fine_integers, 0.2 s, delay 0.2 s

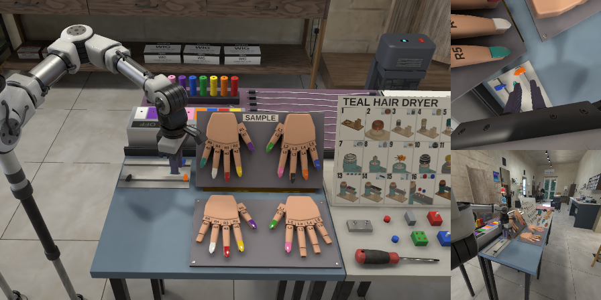R 624 145 922, 0 0 -100, -17 -98 0, 18. Base. Camera 823 -661 1665, -6 77 -64, 100 9 2
62417,14515,92194,31259,-2718,-66,1843,0,0,0

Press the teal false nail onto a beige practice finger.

60591,17893,90470,31364,-804,-62,1843,15,5,0
